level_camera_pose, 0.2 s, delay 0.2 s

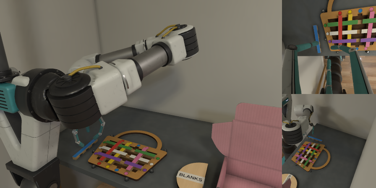R -233 478 746, -5 99 15, 45 16 -88, 62, tips 0 -49 199, 12 7 199, -43 25 199. Camera 583, -2 37 93, 100 5 0
R442619437495599515545516412062t500500500i500500500m500500500

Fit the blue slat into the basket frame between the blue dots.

R429621441490596527506528404062i501500500
